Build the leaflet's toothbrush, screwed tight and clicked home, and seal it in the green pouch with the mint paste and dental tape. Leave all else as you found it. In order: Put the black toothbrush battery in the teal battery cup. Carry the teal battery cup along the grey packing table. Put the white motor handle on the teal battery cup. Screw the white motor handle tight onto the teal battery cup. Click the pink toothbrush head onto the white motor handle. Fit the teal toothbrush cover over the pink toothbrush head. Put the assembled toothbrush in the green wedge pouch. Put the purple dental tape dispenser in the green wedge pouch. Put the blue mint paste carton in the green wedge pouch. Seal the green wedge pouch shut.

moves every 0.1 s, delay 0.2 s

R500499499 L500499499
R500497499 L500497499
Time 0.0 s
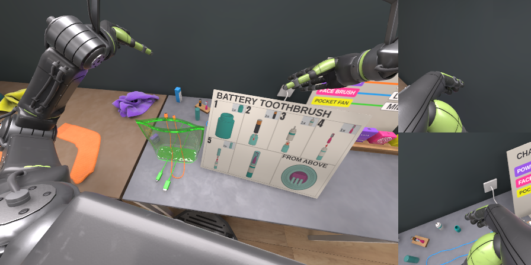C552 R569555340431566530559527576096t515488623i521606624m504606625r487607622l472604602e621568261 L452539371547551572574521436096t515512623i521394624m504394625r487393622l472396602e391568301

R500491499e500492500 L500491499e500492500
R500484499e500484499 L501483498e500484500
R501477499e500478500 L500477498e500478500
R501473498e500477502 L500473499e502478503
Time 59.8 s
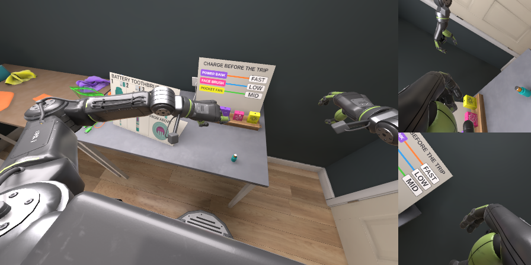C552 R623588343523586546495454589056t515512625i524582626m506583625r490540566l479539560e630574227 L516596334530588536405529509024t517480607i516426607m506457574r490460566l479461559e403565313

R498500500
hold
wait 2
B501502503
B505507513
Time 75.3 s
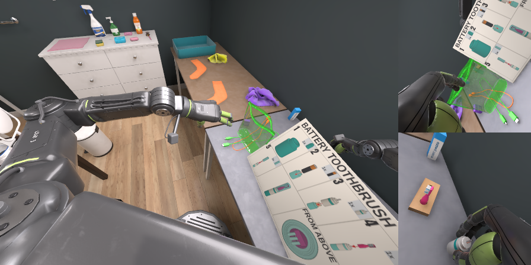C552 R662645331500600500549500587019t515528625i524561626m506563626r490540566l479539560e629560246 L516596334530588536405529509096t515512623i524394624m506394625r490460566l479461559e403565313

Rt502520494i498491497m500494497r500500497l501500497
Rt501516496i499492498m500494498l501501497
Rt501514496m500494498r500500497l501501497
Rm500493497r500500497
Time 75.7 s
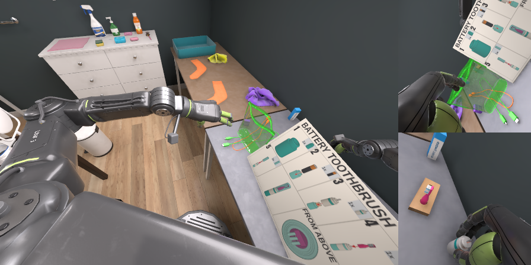C552 R662645331500600500549500587017t515530625i524561626m506563625r490540564l479539558e629560246 L516596334530588536405529509096t515512623i524394624m506394625r490460566l479461559e403565313

Ri498492497l500500498
Rt502515496r500500497l500500498
Ri498492497l500500498
Rr500501497l500501498
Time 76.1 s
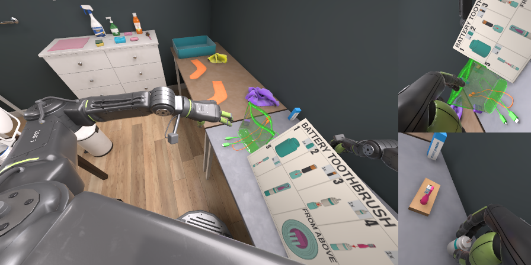C552 R662645331500600500549500587017t515529625i524560626m506562625r490540561l479540555e629560246 L516596334530588536405529509096t515512623i524394624m506394625r490460566l479461559e403565313

Rl500501498
Rr500501498
hold
hold
Rr499501499l500501499
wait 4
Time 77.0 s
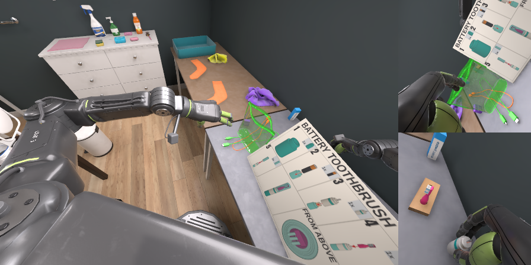C552 R662645331500600500549500587017t515529625i524561626m506562625r490542557l478542551e629560246 L516596334530588536405529509096t515512623i524394624m506394625r490460566l479461559e403565313

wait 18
R498486500
R496473500500499499500
R489466499502491494500
R481466499504482488500t503516495r500501499
R476466499506477486500
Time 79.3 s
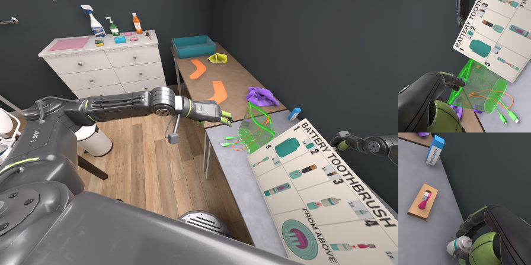C552 R661638331501600500547499588017t515529625i524561626m506562625r490542556l478542551e630557244 L516596334530588536405529509096t515512623i524394624m506394625r490460566l479461559e403565313

R475466500506475486500t503518494i498490497m500492497
R475466500506474486500t503520494
R474466500505474487500e502489482 Le502500501
R474466500503474489500t502519494i498489496
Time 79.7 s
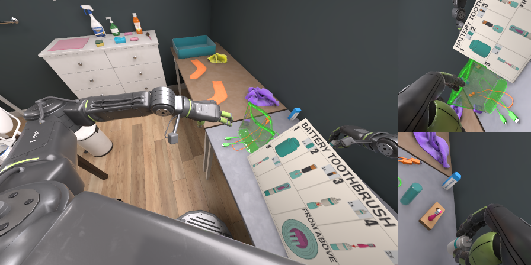C552 R653623332520597513511485598017t516530624i524561626m506562625r490543556l478542551e633552233 L516596334530588536405529509096t515512623i524394624m506394625r490460566l479461559e403565313

R474464500501474490500m499491496
R474464500498475491500
R474463501497475491500
R474462501496476492500
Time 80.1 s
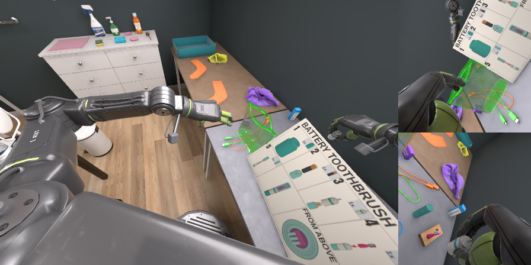C552 R644610333529593525475482595017t516530624i524561626m506563625r490543556l478542551e634548226 L516596334530588536405529509096t515512623i524394624m506394625r490460566l479461559e403565313

R473463501495476492500
R473463501496476492500
R474463501499476493500
R477465500501477494500e498489509
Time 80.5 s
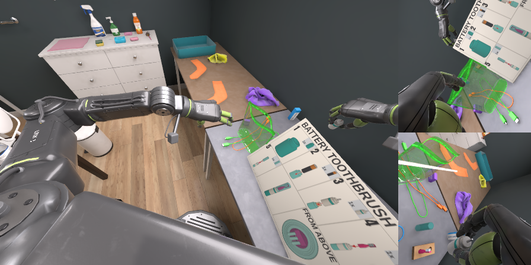C552 R631592334530590532436494577017t516530624i524561626m506562625r490543556l478542551e634545226 L516596334530588536405529509096t515512623i524394624m506394625r490460566l479461559e403565313

R480470500503479495500
R487481500502488497500
R495494499500496499500
hold
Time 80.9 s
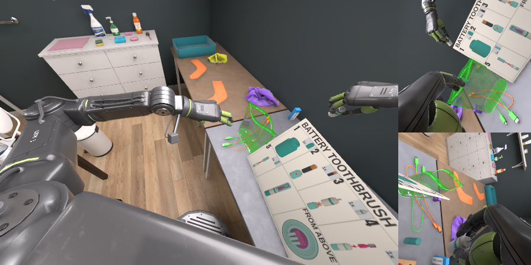C552 R622578335526586543415499553017t516530624i524561626m506562625r490543556l478542551e633541229 L516596334530588536405529509096t515512623i524394624m506394625r490460566l479461559e403565313

hold
hold
hold
B499499498
Rt501519494m500492497 B494497490
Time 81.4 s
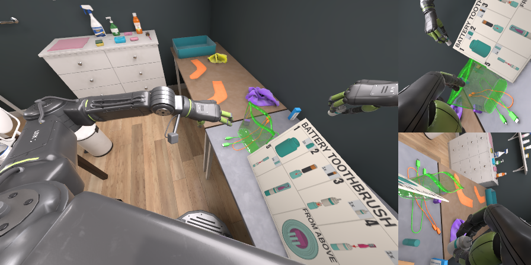C552 R622578335526586543414500551017t516530624i524561626m506562625r490543556l478542551e633541230 L516596334530588536405529509096t515512623i524394624m506394625r490460566l479461559e403565313

B487494477
R500497496501500500500 B478490462
R501497494 B470486450
B464484440
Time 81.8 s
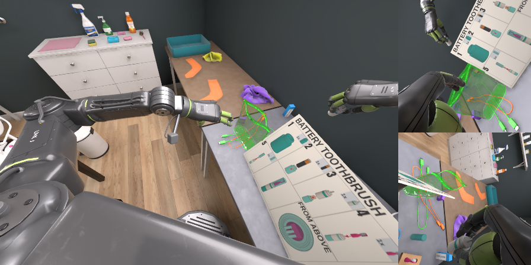C552 R622578334526587543414500551017t515530624i524561626m506562625r490543556l478542551e633541231 L516596334531588535405529509096t515512623i524394624m506394625r490460566l479461559e402565311

B460483433
B458482429
B458482429
B460483432
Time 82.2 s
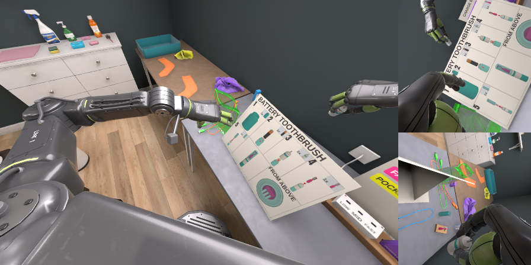C552 R621578334526586544414499551017t515530624i524561626m506562625r490543556l478542551e632541235 L516596334530588536405529509096t515512623i524394624m506394625r490460566l479461559e399565312

B463484437
B468486445
B474488456
B482491469
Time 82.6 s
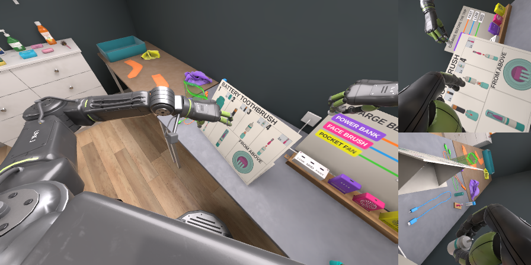C552 R621578335525586544414499551017t515530624i524561626m506562625r490543556l478542551e632541235 L516596335530588536405529509096t515512623i524394624m506394625r490460566l479461559e400565313

B490495483
B496497492
B496493487
B491486474
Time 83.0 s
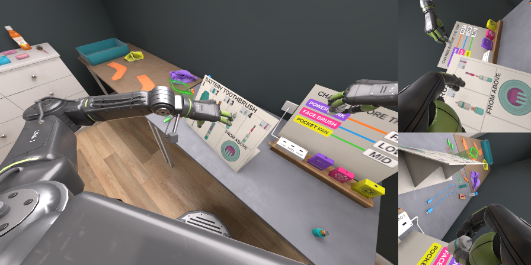C552 R621578336525586544414499551017t515530624i524561626m506562625r490543556l478542551e632541232 L516596335530588536405529509096t515512623i524394624m506394625r490460566l479461559e402565314

B485478459
B480472447
B476467437
B473464432
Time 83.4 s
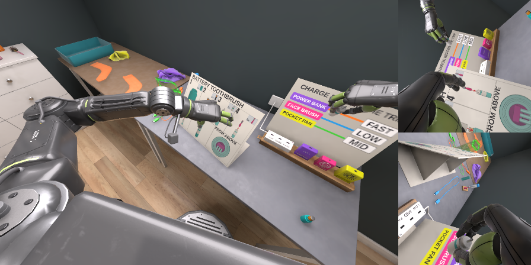C553 R622578334526586543414500551017t515530624i524561626m506562625r490543556l478542551e633541232 L517596333531588535405529509096t515512623i524394624m506394625r490460566l479461559e401565310

B472462429
B473463429
B475466433
B477469439
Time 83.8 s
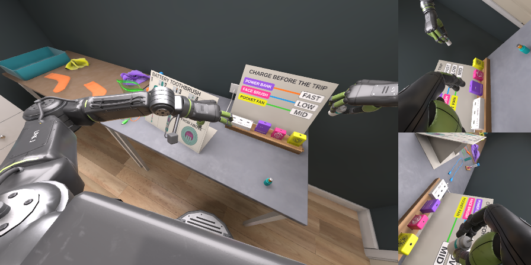C552 R622578335526586544414499551017t515530624i524561626m506562625r490543556l478542551e631541235 L516596334530588536405529509096t515512623i524394624m506394625r490460566l479461559e398565312

B480473448
B485479460
B490486474
B496493488
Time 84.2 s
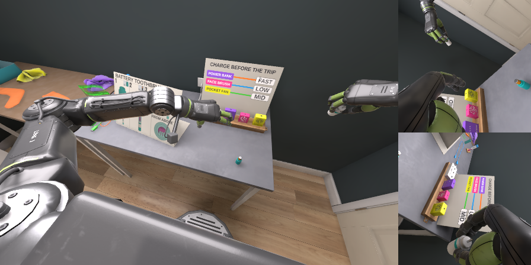C552 R621578335525586544414499551017t515530624i524561626m506562625r490543556l478542551e632541230 L515596335530588536405529509096t515512623i524394624m506394625r490460566l479461559e402565313

hold
hold
hold
hold
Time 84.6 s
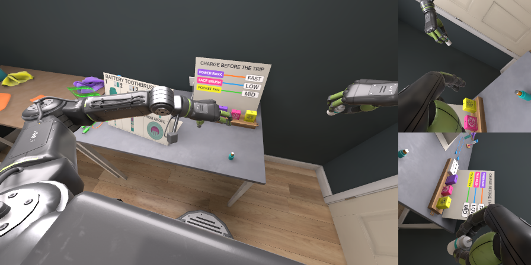C552 R621578336525586544414499551017t515530624i524561626m506562625r490543556l478542551e632541231 L515596335530588536405529509096t515512623i524394624m506394625r490460566l479461559e402565313

hold
hold
hold
Rt501518494
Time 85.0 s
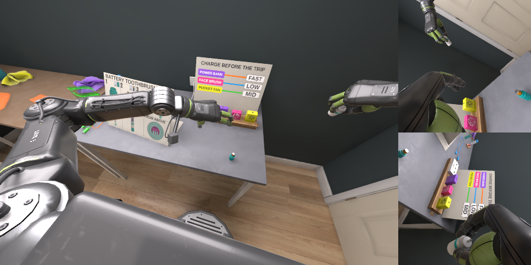C552 R622578335526586544414499551017t515530624i524561626m506562625r490543556l478542551e633541230 L516596334530588536405529509096t515512623i524394624m506394625r490460566l479461559e403565313

hold
hold
hold
hold
